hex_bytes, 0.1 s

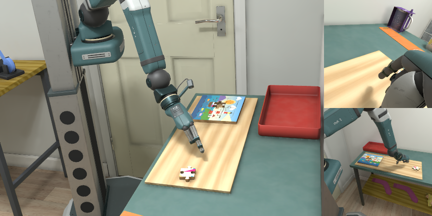R 47 646 1126, 40 91 -4, 10 -8 -99, 60, tips 15 -4 124, 15 98 126, 7 43 74. Camera 699, -4 42 91, 99 10 0

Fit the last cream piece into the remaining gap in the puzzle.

78C92F8007D78468C2605800800800800800800800800800
